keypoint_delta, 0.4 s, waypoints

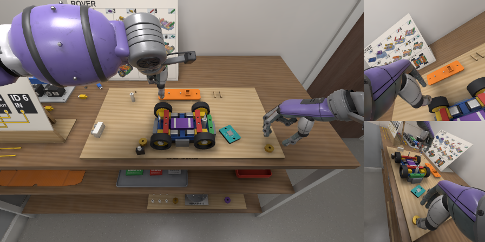R 259 375 260, -12 98 -12, -71 0 70, 33, tips 15 23 124, 24 71 126, 6 71 125, -10 40 67. L -62 329 399, 1 100 1, 15 1 -99, 13, tips 15 -27 124, 15 -67 125, 6 -44 73, -10 -40 66. Base. Head 0 50. Camera 1254, 0 77 64, 100 0 0

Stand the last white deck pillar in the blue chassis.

R500500500503499496497499503t500500500i500500500m500500500r500500500 L347545558574487521568488510t500500500i500501499m500501501r500500499 B500500500
